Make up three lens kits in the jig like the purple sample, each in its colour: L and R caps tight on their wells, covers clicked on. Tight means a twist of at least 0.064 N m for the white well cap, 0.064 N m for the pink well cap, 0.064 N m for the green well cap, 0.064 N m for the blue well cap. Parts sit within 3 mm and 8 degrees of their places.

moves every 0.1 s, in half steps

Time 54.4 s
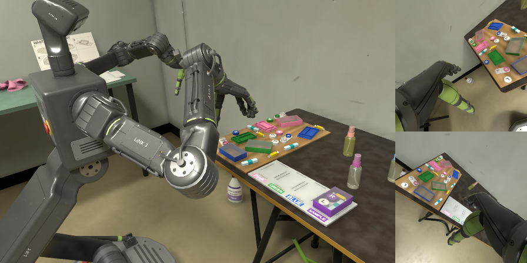C526 R516593457499600500582501557096t515488623i521606624m504606625r487607622l472604602e490586380 L483598549501600501417501444096t515512623i521394624m504394625r487393622l472396602e411567590

R497498500 L497498500
B501500498
B502500491
B504500482
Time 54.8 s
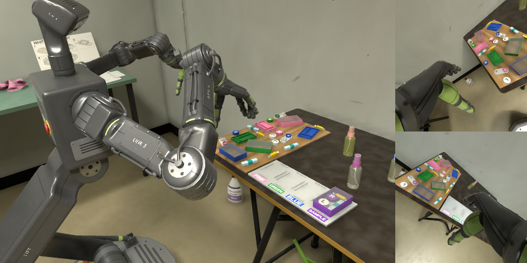C526 R516593456499600500583501555096t515488623i521606624m504606625r487607622l472604602e489586379 L484598548501600500416501445096t515512623i521394624m504394625r487393622l472396602e412567590

B507501473
B510501465
B512501458
B513501450
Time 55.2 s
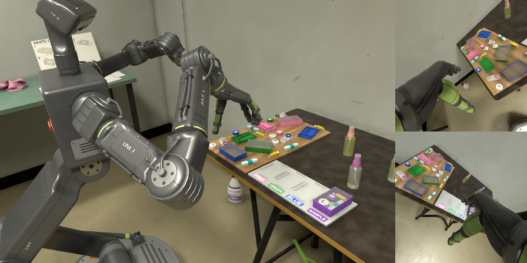C526 R517593446499600500588501547096t515488623i521606624m504606625r487607622l472604602e482586372 L494598541501600500412501453096t515512623i521394624m504394625r487393622l472396602e427567590

B515501443
B517501436
B518501431
B519501426
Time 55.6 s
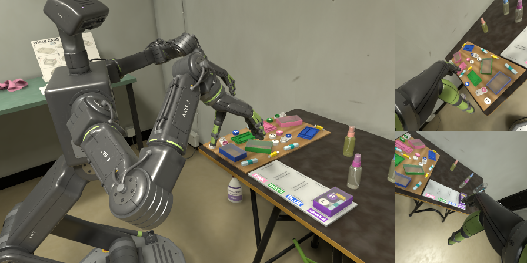C526 R515593425499600500596501527096t515488623i521606624m504606625r487607622l472604602e468586361 L513598523501600500404501473096t515512623i521394624m504394625r487393622l472396602e454567586

B520501423
B521501421
B522501419
B523501417
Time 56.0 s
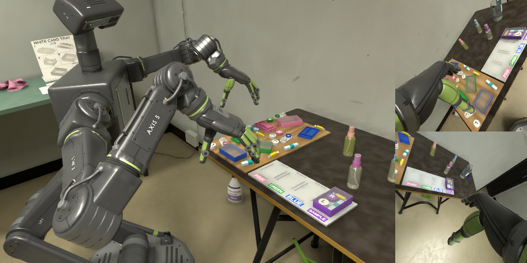C526 R508593402499600500600501504096t515488623i521606624m504606625r487607622l472604602e447586352 L529598497501600500400501497096t515512623i521394624m504394625r487393622l472396602e486567573

B522500417
B522500418
B521501420
B520501423
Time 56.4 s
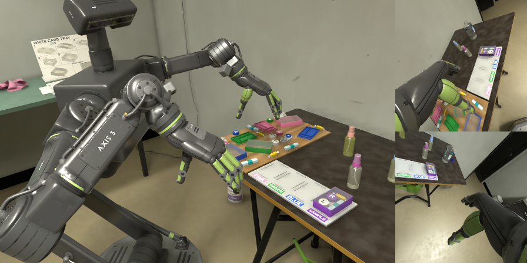C526 R495593381499600501598501479096t515488623i521606624m504606625r487607622l472604602e424586347 L539598468501600500402501521096t515512623i521394624m504394625r487393622l472396602e516567552

R499496504 B519501427
B518501432
B517501437
B515501443
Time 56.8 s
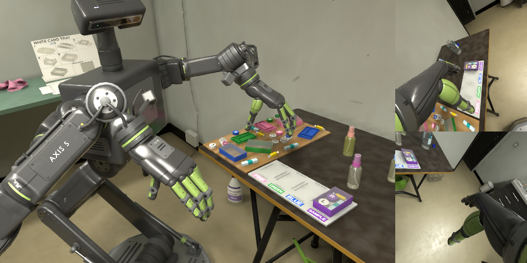C526 R482593367499600501592501460096t515488623i521606624m504606625r487607622l472604602e404586347 L542598443501600500409501540096t515512623i521394624m504394625r487393622l472396602e536567529

B513501450
B511501458
B509501466
B507500474
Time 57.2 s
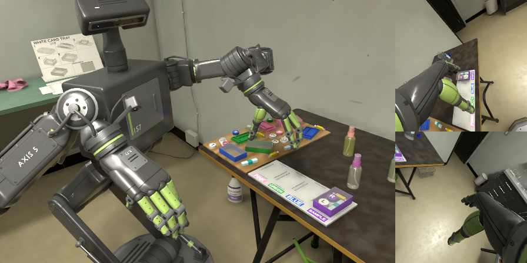C526 R472593359499600501586501450096t515488623i521606624m504606625r487607622l472604602e391586350 L541598428501600500414501551096t515512623i521394624m504394625r487393622l472396602e546567513

B505500483
B502500492
hold
hold
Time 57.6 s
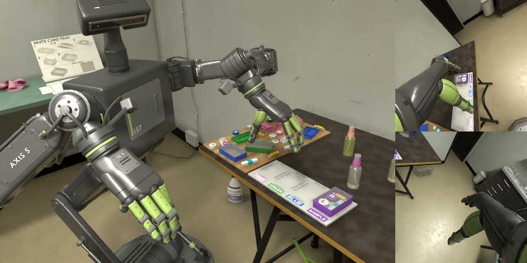C526 R470593358499600501585501448096t515488623i521606624m504606625r487607622l472604602e388586351 L540598426501600500415501553096t515512623i521394624m504394625r487393622l472396602e549567508

hold
hold
hold
Lm500503500
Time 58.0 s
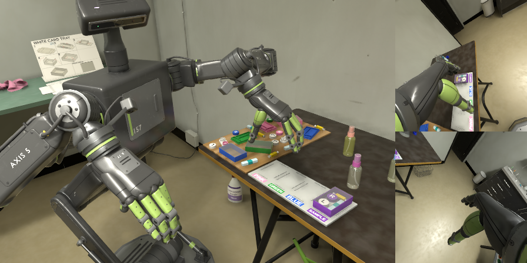C526 R470593358499600501585501448096t515488623i521606624m504606625r487607622l472604602e389586351 L540598426501600500415501553096t515512623i521394624m504394625r487393622l472396602e549567508

Li498500500m500520498r500513502l500503502
Li496500500m500547483r500540494l502524507
Li495500500m502556459r502561468l506556494
Lm502539454r503551450l507561465
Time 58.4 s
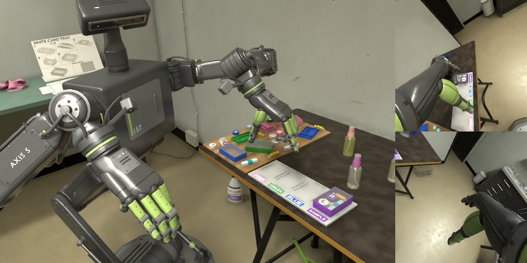C526 R470593358499600501585501448096t515488623i521606624m504606625r487607622l472604602e389586351 L540598426501600500415501553075t515512623i517395624m505450597r488448603l476439605e549567508

Li498500500m502515467r502524453l504538454
Lr501505474l501509465
Lr500500491l500500488
Lt500498501i500502501r500500497l501499495
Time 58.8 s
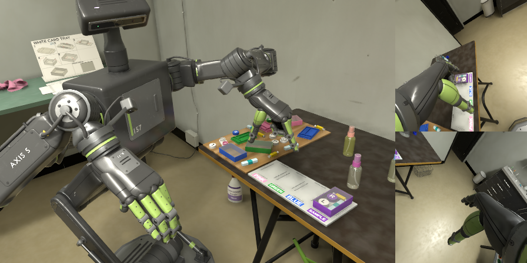C526 R470593358499600501585501448096t515488623i521606624m504606625r487607622l472604602e389586351 L540598426501600500415501553072t515512623i515395624m506456575r490460567l478462562e549567508

L500498508500502500500t500488501i500511501
L500498514500506500500
L504498538500516500500t500487501i500514501
L510500566500528500500i500511500
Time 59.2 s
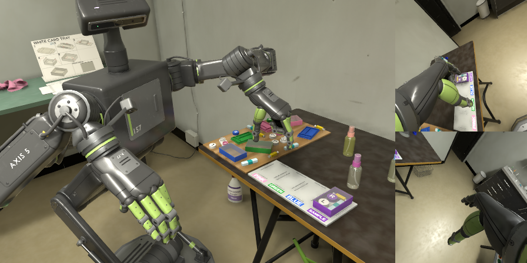C526 R470593358499600501585501448096t515488623i521606624m504606625r487607622l472604602e389586351 L541598429501600500418501558053t515499626i516407625m506456575r490460566l479461560e549568513

L516506598499540501500t500495499i500506500
L519512623499552501500i500504500
L520518636499560501500t500497500
L519524637500562500500t500497500
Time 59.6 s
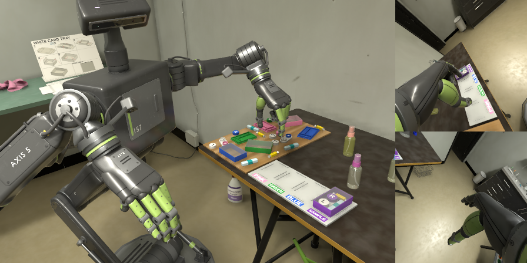C526 R470593358499600501585501448096t515488623i521606624m504606625r487607622l472604602e389586351 L545601457500600500449501586043t515494625i516415626m506456575r490460566l479461560e545575546

L519528634500560500500t500497500
L520530633500558500500t500497500
L522532631500558500500t500497500i500505500l500500499
L523534630500558500500t500486499i500516498m500500497r500499498l500500498
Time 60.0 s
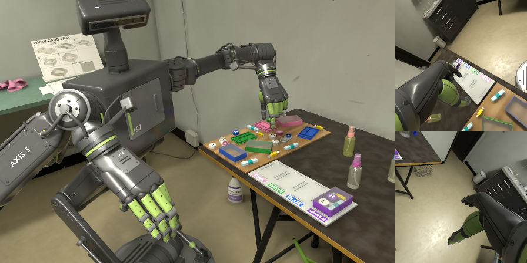C526 R470593358499600501585501448096t515488623i521606624m504606625r487607622l472604602e388586351 L549608485501600500489501599038t515490625i516418626m506456574r490460566l479461560e526576576

L522536631500560500500t500495500i500506500m500500499r500499500l500500499
L520536633500560500500t500502500i500494500m500500501r500500501
L522536634500562500500m500500502l500500501
L522534634500562500500m500500501
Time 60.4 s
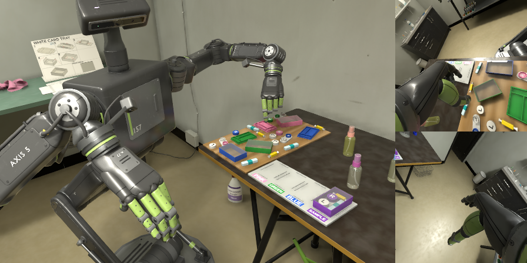C526 R470593359499600501585501448096t515488623i521606624m504606625r487607622l472604602e388586351 L554616513501600499532501595037t515489625i515417625m506456574r490460566l478461559e512573586

L520532633501562501500
L520530636503564500500
L520524633503562500500
L519520626503560500500
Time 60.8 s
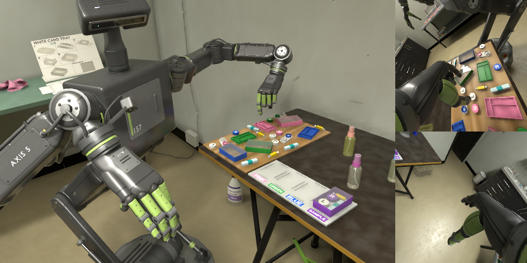C526 R470593359499600501585501448096t515488623i521606624m504606625r487607622l472604602e388586351 L558622542500600498570501572039t515490625i516416625m506456574r490460566l478461560e511572587

L516514609503552500500
L513506586503542500500
L510502558504530501500
L506500531504518501500
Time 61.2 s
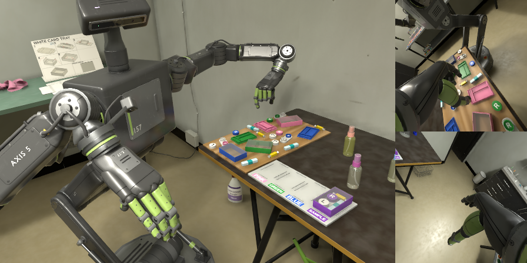C526 R470593359499600500585501448096t515488623i521606624m504606625r487607622l472604602e388586351 L561624558500600499585501552039t515490625i516416625m506456574r490460566l478461560e513573585

L503500511503508500500
hold
hold
hold
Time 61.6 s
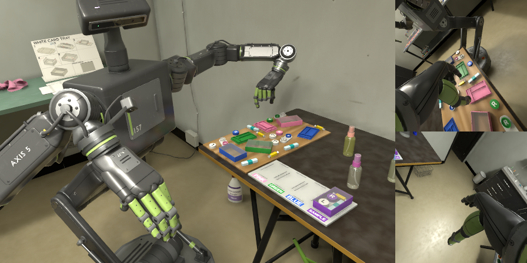C526 R470593359499600501585501448096t515488623i521606624m504606625r487607622l472604602e388586351 L561624560500600500587500549039t515490625i516416625m506456574r490460566l478461560e514574585

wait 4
L499496499
hold
hold
hold
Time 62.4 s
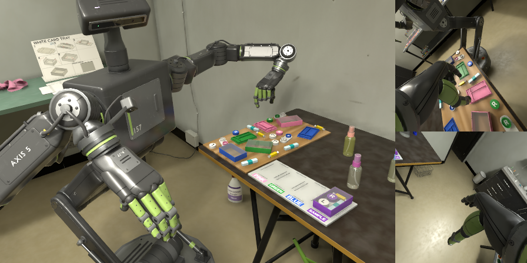C526 R470593359499600501585501448096t515488623i521606624m504606625r487607622l472604602e388586351 L561624560500600500587500549039t515490625i516416625m506456574r490460566l478461560e514574585

L500538497500502500500
L501578496
L501590496501502499500
L500574497501502499500
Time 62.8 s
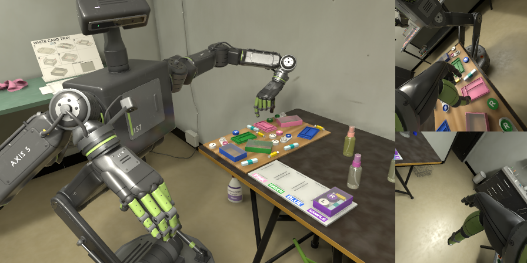C526 R470593359499600501585501448096t515488623i521606624m504606625r487607622l472604602e388586351 L561637559500600500588500548039t515490625i516416625m506456574r490460566l478461560e516575584

L499542499
hold
hold
hold
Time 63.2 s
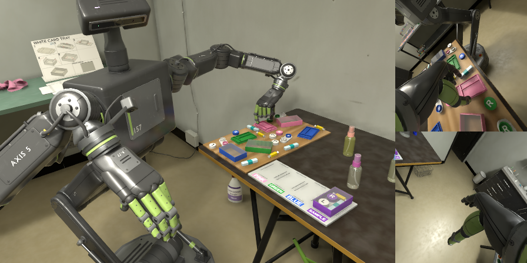C526 R470593359499600501585501448096t515488623i521606624m504606625r487607622l472604602e388586351 L561642559500600500588500547039t515490625i516416625m506456574r490460566l478461560e516576583

hold
hold
L501508499
L501518499499500499500
L500526500
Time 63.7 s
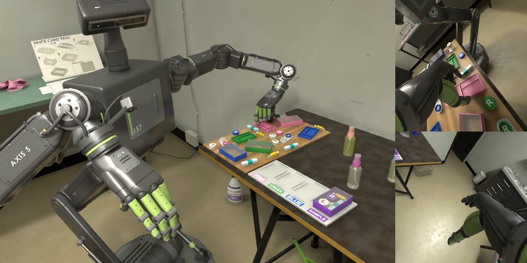C526 R470593359499600501585501448096t515488623i521606624m504606625r487607622l472604602e388586351 L562644559501600500588499548039t515490625i516416625m506456574r490460566l478461560e517577583

L499528501
L500524500
L500518500
L499510499
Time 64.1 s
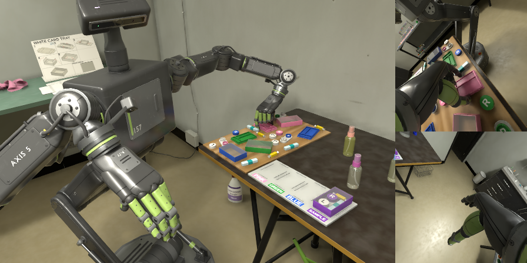C526 R470593359499600501585501448096t515488623i521606624m504606625r487607622l472604602e388586351 L562649559501600499588500548039t515490625i516416625m506456574r490460566l478461560e518578582

L499508499
Li499500500
Li499499500
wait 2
L501502499t500497500i500504500
L501498499t501491500i501510500m500500497r500500498l501500498
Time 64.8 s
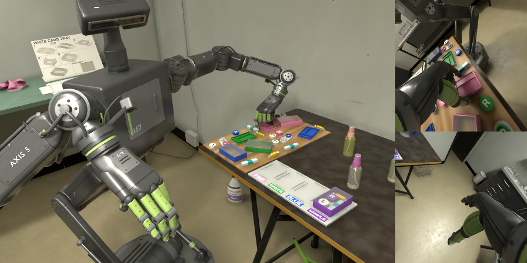C526 R470593359499600501585501448096t515488623i521606624m504606625r487607622l472604602e388586351 L562649559501600499588500547038t515490625i515417625m506456574r490460566l478461560e518578582

L501496499t501486499i501515499r500500497
Lt501485498i501515498m500500497l501499497
Lt500492499i500509499m500500497r500500497
L499498499t500492499m500500497r500500497l501500498
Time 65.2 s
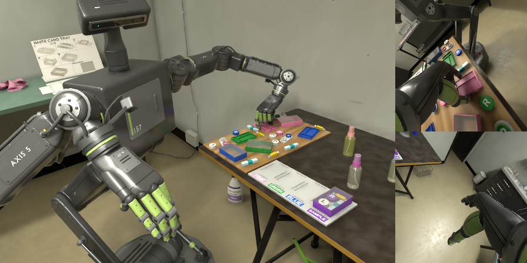C526 R470593359499600501585501448096t515488623i521606624m504606625r487607622l472604602e388586351 L562649559501600499588500547032t515486624i515422625m506456570r490460563l479460556e518578582

Lt500490499i501510499m500500497r500500497l500500498
Lt501487499i502512499m500500497r500500497l500500498
Lt501486498i502513498m500500497l500500498
L500490500t501485498i502515498m500500497r500499498l500499498
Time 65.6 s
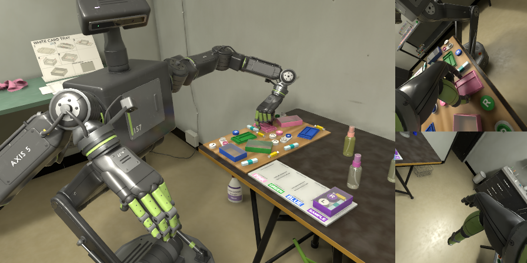C526 R470593359499600501585501448096t515488623i521606624m504606625r487607622l472604602e388586351 L562649559501600499588500547031t515486624i515423625m506456566r490460559l479460554e518578583

L500480500
L499468499t501484498m500499498r500499498l500499498
L499458499
L499452493500498500500
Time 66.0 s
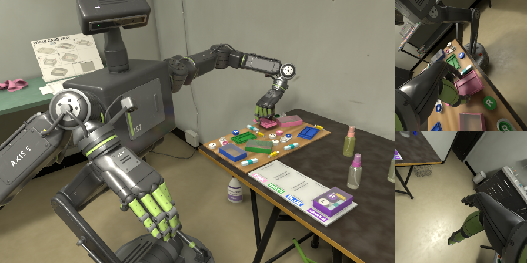C526 R470593359499600501585501448096t515488623i521606624m504606625r487607622l472604602e388586351 L562643559501600499588499547031t515485624i516423625m506455564r490459558l478459552e516576584

L497454483500492500500m500500499r500499499l500499499
L496464459500478500500
L493474431500462500500
L490486402500446500500t501485498r499499499
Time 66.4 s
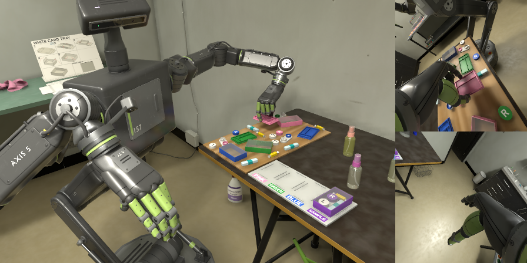C526 R470593359499600500585501448096t515488623i521606624m504606625r487607622l472604602e388586351 L561635548501600500576499565031t515485624i516423625m506455563r490458557l478458551e514574585

L488494381500434500500
L487498371499430501500
L487500371497428500500
L485500370499428499500
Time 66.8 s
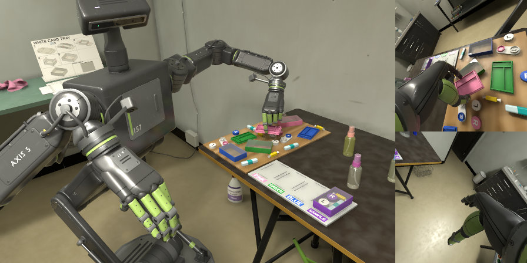C526 R470593359499600501585501448096t515488623i521606624m504606625r487607622l472604602e389586351 L558635521501600501534499594031t515485624i516423625m506455563r489457556l478458551e512572586

L487498374499430499500
L487500383499434499500
L488500393497440500500
L490502400497446500500
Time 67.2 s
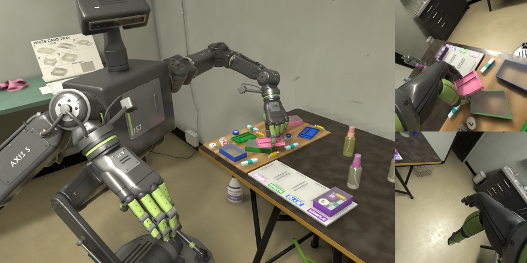C526 R470593358499600501585501448096t515488623i521606624m504606625r487607622l472604602e389586351 L555635500501600501493499600031t515485624i516423625m506455563r489457556l478458551e515575584

L490510402499448499500
L488514407499448499500e551538457
L490518417499452499500
L493520431499460499500
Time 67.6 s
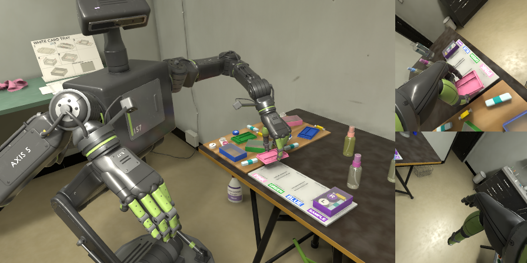C526 R470593358499600501585501448096t515488623i521606624m504606625r487607622l472604602e389586351 L553639478501600500455500589031t515485624i516423625m506455563r489457556l478458551e525583576

L496526453499474499500
L498526476499486499500
L500526494500494500500
L499522501
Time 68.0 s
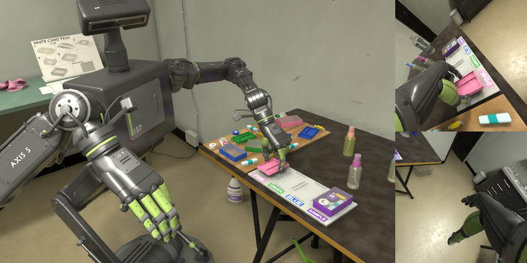C526 R470593358499600501585501448096t515488623i521606624m504606625r487607622l472604602e389586351 L553644473501600500446500584031t515485624i516423625m506455563r489457556l478458551e530588570

L500516503
L500510500
L500504500
hold
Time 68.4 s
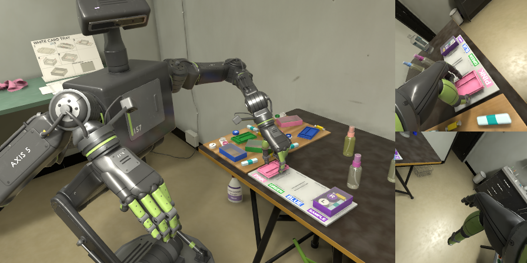C526 R470593358499600501585501448096t515488623i521606624m504606625r487607622l472604602e389586351 L553646473501600500446501584031t515485624i516423625m506455563r489457556l478458551e530589569

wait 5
L500498503
hold
hold
hold
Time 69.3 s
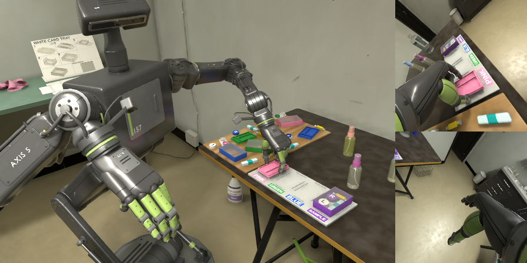C526 R470593358499600501585501448096t515488623i521606624m504606625r487607622l472604602e389586351 L553646474501600500446501584031t515485624i516423625m506455563r489457556l478458551e530589570

L501500504496498493500
L506502506490498487500t502485498i500515497
L504504504493498490500
L500506503
